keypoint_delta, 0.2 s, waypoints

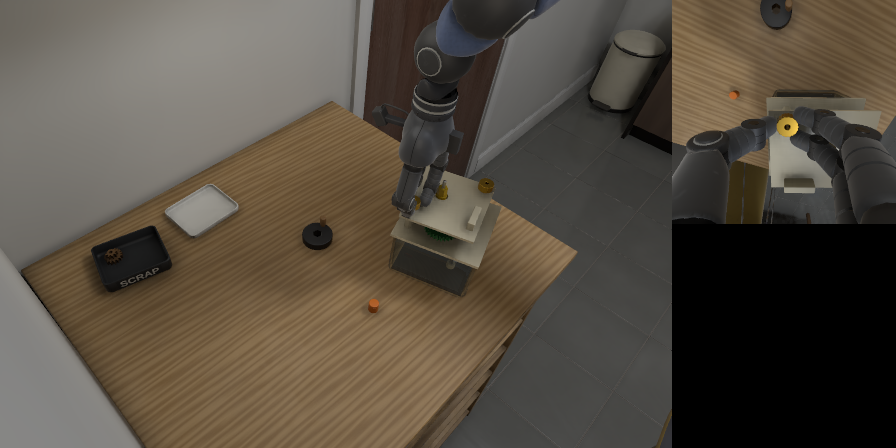R 144 580 579, -1 100 0, 49 0 87, 15, tips 0 -19 177, 15 20 178, -15 18 178. Base. Camera 754, 2 74 67, 100 -3 0

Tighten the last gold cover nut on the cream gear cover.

R500500501501500520499499482t500509496i500494498m500496499 B500500500
